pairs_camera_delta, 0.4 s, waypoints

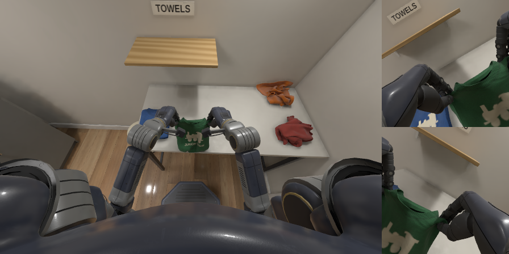R 88 -28 592, -23 22 95, -5 -97 22, 1, tips 17 36 124, 20 53 126, 4 51 125, -13 47 121, -28 49 109. L -68 -30 592, 23 23 95, -9 97 -22, 0, tips 17 -37 124, 23 -51 126, 4 -50 125, -12 -47 122, -27 -49 109. Base. Head 0 60. Camera 695, 0 -50 -87

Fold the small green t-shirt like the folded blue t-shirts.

R: position x=+1 y=-39 z=-55 rotation rx=+6.5 ry=-0.3 rz=+0.3 grip=-1 thumb thumb_x=+1 thumb_y=+28 thumb_z=-13 index index_x=+0 index_y=-20 index_z=-8 middle middle_x=+0 middle_y=-8 middle_z=-4 ring ring_x=+0 ring_y=+0 ring_z=+0 little little_x=+0 little_y=+0 little_z=+0 | L: position x=+0 y=-39 z=-55 rotation rx=+6.4 ry=+0.9 rz=-0.5 thumb thumb_x=+2 thumb_y=-28 thumb_z=-13 index index_x=-4 index_y=+17 index_z=-7 middle middle_x=+0 middle_y=+8 middle_z=-4 ring ring_x=+0 ring_y=-1 ring_z=+0 little little_x=+0 little_y=+0 little_z=+0 | base forward=+0 left=+0 turn_left=+0.0 | head pan=-0.1 tilt=-0.1
